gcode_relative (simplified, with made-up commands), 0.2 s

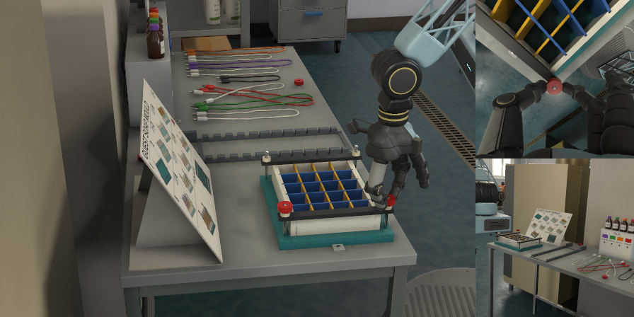R 385 475 984, -3 -4 -100, -59 -80 5, 24, tips 0 -26 176, 30 100 175, 0 22 177, -30 100 175. Base. Camera 571 1829 1736, 9 -89 -44, -100 -9 -2

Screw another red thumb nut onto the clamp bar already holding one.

G91 G1 X-0.9 Y0.2 Z0.7 A0.0 B0.0 C0.0 S9.5
M100 (thumb) 0.0 -11.8 5.8
M100 (middle) 0.0 15.6 9.6
